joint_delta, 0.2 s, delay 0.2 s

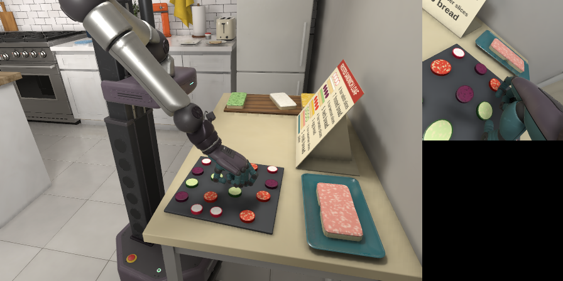R joints 77 64 42 112 36 -3 -106, 450 -214 37, 0 0 -100, 98 18 0, 30, tips 16 15 107, 16 78 108, 6 44 74, -10 40 66, -21 39 60. Torso joints 768. Base. Camera 683 -800 522, -40 78 -47, 90 44 -4

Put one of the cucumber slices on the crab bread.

R511564505484468466490499t500500500i500500500m500500500r500500500l500500500 B500500500
